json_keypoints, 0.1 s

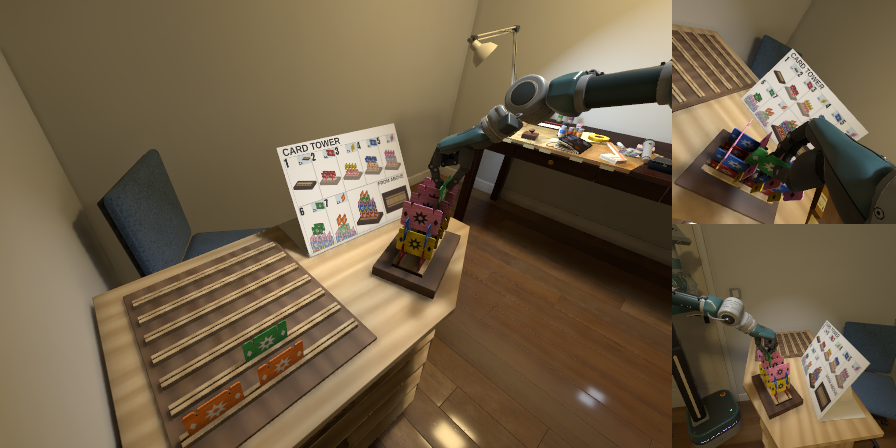R 240 -650 236, 4 1 -100, 98 -20 4, 7, tips 15 35 124, 24 56 126, 6 57 125, -10 42 57, -22 41 51. Base. Camera 253 30 544, 29 -78 -56, -93 -36 2
{"arm": {"points": [235.0, -651.3, 355.8, 226.8, -647.1, 235.4, 253.2, -652.5, 236.4], "thumb": [15.1, 34.9, 124.4], "index": [24.3, 56.4, 125.7], "middle": [5.8, 57.2, 125.3], "ring": [-9.7, 42.4, 56.6], "little": [-21.8, 41.5, 51.4]}, "base": [0.0, 0.0, 0.000]}

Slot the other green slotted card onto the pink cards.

{"arm": {"points": [235.4, -650.8, 373.2, 222.5, -645.6, 252.6, 258.3, -652.9, 254.0], "thumb": [15.1, 31.2, 124.4], "index": [24.3, 62.8, 125.8], "middle": [5.8, 62.4, 125.3], "ring": [-9.8, 40.7, 62.2], "little": [-20.8, 38.5, 55.4]}, "base": [0.1, 0.0, 0.000]}
